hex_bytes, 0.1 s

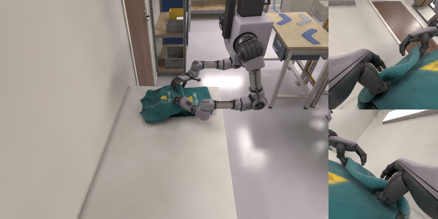R 37 987 1298, -53 63 -57, -49 -77 -41, 40, tips 16 22 124, 23 77 125, 5 78 125, -14 78 121, -35 78 109. L 42 988 1141, -56 64 54, 51 77 -39, 40, tips 16 -22 123, 23 -77 125, 5 -78 125, -13 -77 122, -35 -78 109. Base. Camera 1868, -4 67 74, 100 6 0

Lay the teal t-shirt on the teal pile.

7CC8227EB8118117E87D08008008008008008008008008008008008008008008007D77E57E47E680480E7F87FF810806800800800800800800800800800800800800800800800
